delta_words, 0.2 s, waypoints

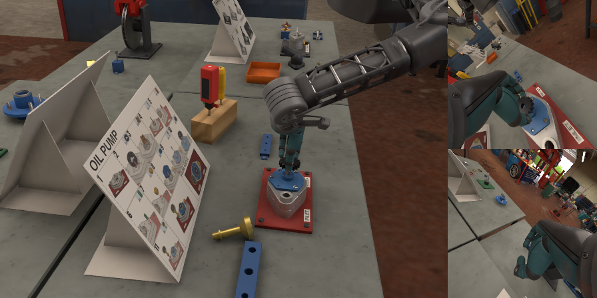R -62 267 1735, -1 100 0, -98 -1 -21, 13, tips 17 27 107, 17 67 108, 6 43 74, -10 41 66. L 164 540 849, -1 100 -1, -29 -1 -96, 40, tips 15 -19 124, 22 -74 125, 4 -75 125, -12 -68 122. Base. Camera 655, 0 52 86, 100 -1 0

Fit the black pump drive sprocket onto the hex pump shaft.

R right 0 L down 5 away 1 close 14t501481495i499512497m500508498r500500500
